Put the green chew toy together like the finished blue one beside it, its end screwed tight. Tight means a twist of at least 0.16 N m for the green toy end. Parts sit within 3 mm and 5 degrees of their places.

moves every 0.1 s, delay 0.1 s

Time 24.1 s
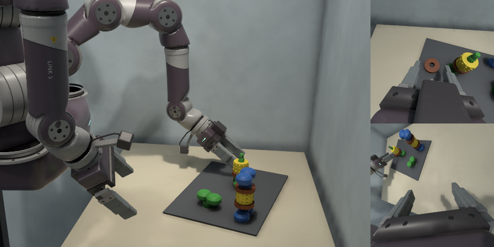C520 R471609450548577543515541410094e439495429 L539636551575560473467500406059e483533563

hold
L500499499
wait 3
L502502498
L506506497
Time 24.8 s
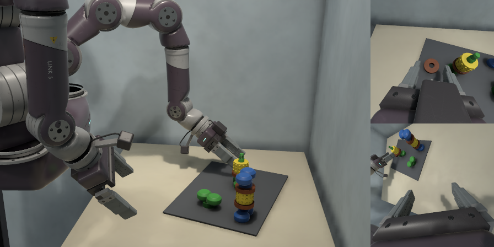C520 R471609450548577543515541410094e439495429 L539636551575560473467500406059e483533563

L510510496
L512511496
L510510496
L507507496
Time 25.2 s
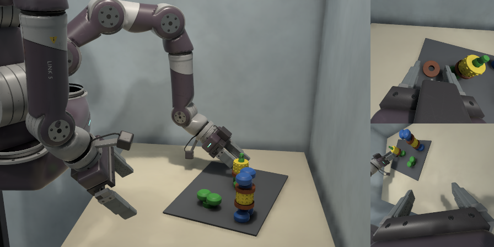C520 R471609450548577543515541410094e439495429 L544640549575560473467500406059e486538561

L503503498
hold
L499499500
L499499500500500500482
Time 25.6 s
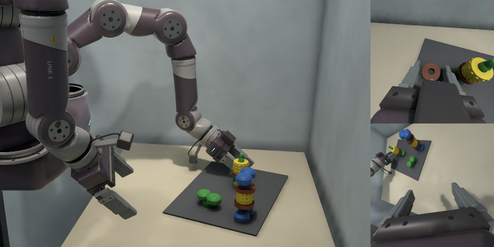C520 R471609450548577543515541410094e439495429 L546642548575560473467500406059e487540560

hold
hold
hold
hold
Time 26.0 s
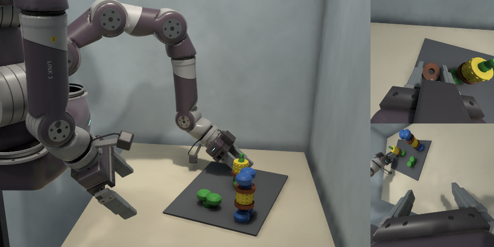C520 R471609450548577543515541410094e439495429 L546642548575560473467500406045e487540560

hold
L500493501
L500486503
L500474504
L500463503
L499455498500499500500
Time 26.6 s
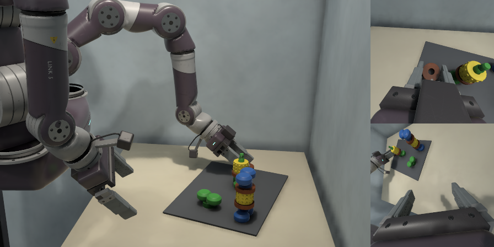C520 R471609450548577543515541410094e439495429 L546637550575560473467500406044e485535560

L497453491500498500500
L493457479500498500500
L489466468499498500500
L488482463499498499500
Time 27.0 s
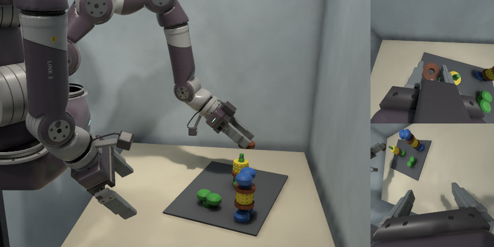C520 R471609450548577543515541410094e439495429 L544618546576560476469500405044e479517555

L488497464
L491504473500499500500
L494506484
hold
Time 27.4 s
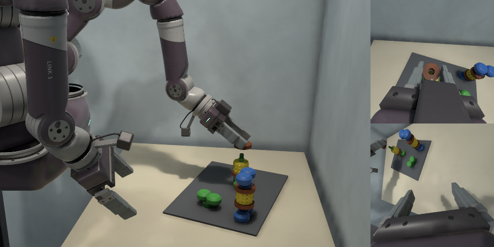C520 R471609450548577543515541410094e439495429 L540614533577560477471500404044e476513544

L498501499
hold
L499499500
hold
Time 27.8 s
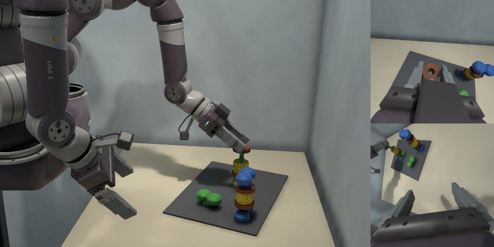C520 R471609450548577543515541410094e439495429 L539616530577560477472500404044e477514543

L500500500
L500501500
L500503500
L499504500
L499504500
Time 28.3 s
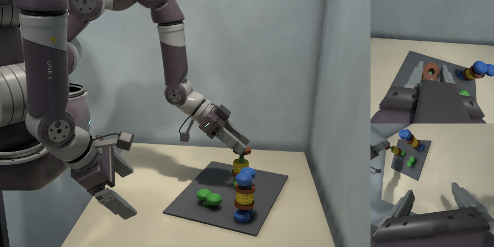C520 R471609450548577543515541410094e439495429 L539617530577560477472500404044e478515543

L499505500
L499507500
L499508500
L499508500
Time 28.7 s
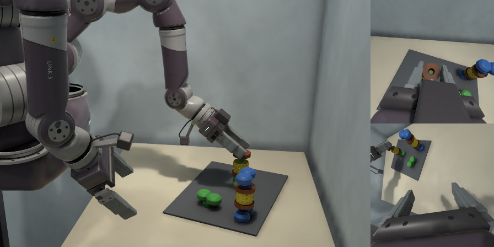C520 R471609450548577543515541410094e439495429 L539620530577560477472500404044e479518543

L499508500
L499506501
L499503501
L499501500
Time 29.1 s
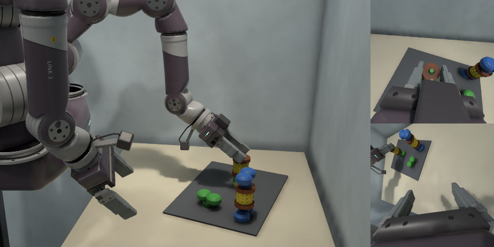C520 R471609450548577543515541410094e439495429 L539623530577560477472500404044e481521543

L499499500500500500522
L499499500
hold
hold
hold
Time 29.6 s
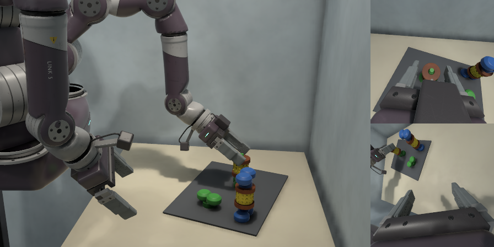C520 R471609450548577543515541410094e439495429 L539624530577560477472500404066e481521543

hold
L498493500502502502500
L496487497506505505500
L489482488511512511500
L481482478516517516494
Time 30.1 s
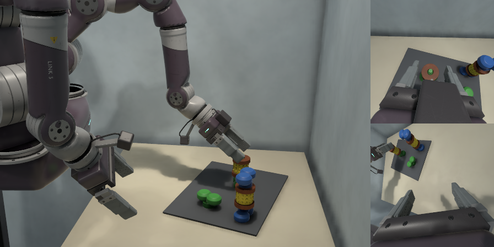C520 R471609450548577543515541410094e439495429 L538621529572566477466504406066e479517542

L473492470522521520500
L469504466527522521492
L475509472525519517500
L479512478519516513500
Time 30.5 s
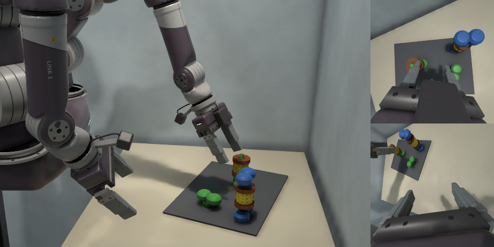C520 R471609450548577543515541410094e439495429 L527619516544589486437520425058e472505532

L481514482517514511500
L482515484515511511500
L481520482507499517500
L479526479499488523500
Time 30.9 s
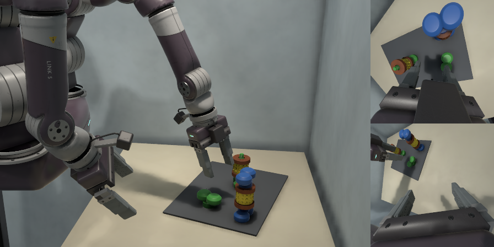C520 R471609450548577543515541410094e439495429 L520625509526597502421522443058e468511522

L484524483496486520500
L491516491496489512500
L495508498497493505500
hold
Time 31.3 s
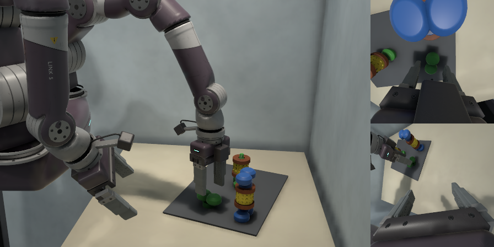C520 R471609450548577543515541410094e439495429 L514634503501600501430501429058e477518517

hold
hold
hold
hold
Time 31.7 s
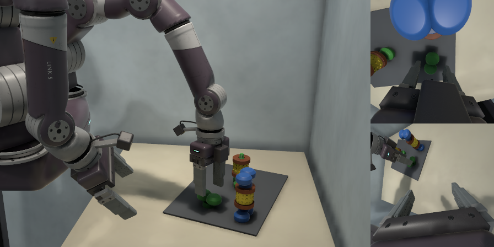C520 R471609450548577543515541410094e439495429 L514634503501600500431501428058e477519517

L500499501
L500499502
hold
hold
hold
